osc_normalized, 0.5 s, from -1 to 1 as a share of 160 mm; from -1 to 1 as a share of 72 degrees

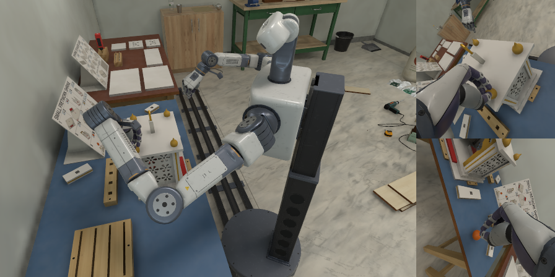R 524 -250 179, 33 -11 -94, 32 95 0, 0, tips 14 41 124, 17 53 126, 7 44 68, -10 41 60, -21 41 55. L 490 290 270, 1 0 -100, -10 99 -1, 0, tips 16 -40 122, 23 -58 125, 5 -51 120, -10 -41 60, -21 -41 54. Base. Camera -43 874 895, 30 -72 -63, -93 -37 -1

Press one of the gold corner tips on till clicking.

[0.000, 0.000, 0.000, 0.000, 0.000, 0.000, 1.00, 0.000, 0.000, 0.000, 0.000, 0.000, 0.000, 0.000, 0.000, 0.000, 0.000, 0.000, 0.000, 0.000, 0.000, 0.000, -0.100, -0.073, 0.275, 0.000, 0.000, 0.000, 0.74, -0.007, 0.048, 0.013, 0.003, -0.021, 0.002, 0.002, -0.024, 0.013, 0.002, -0.003, 0.023, 0.000, 0.011, 0.029, 0.000, 0.000, 0.000]
